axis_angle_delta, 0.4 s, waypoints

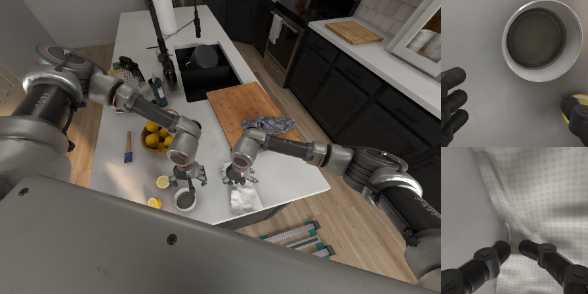R 390 29 54, -4 6 -100, 51 -86 -7, 7, tips 0 -13 145, 23 98 133, 0 12 147, -23 98 134. L 329 209 94, -4 8 -100, -50 86 9, 90, tips 0 54 145, 23 -54 146, 0 -54 147, -23 -54 147. Base. Head 15 56. Camera 119 18 722, 54 14 -83, 26 -97 0

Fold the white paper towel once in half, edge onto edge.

right gripper: 2.1; thumb: 0.0 -0.8 0.0; index: 0.0 0.4 -0.4; middle: 0.0 0.7 0.0; ring: 0.0 0.2 -0.2
left gripper: 9.1; thumb: 0.0 0.1 0.0; index: 0.0 0.0 0.0; middle: 0.0 0.0 0.0; ring: 0.0 0.1 0.0
base: 0.0 0.0 0.0
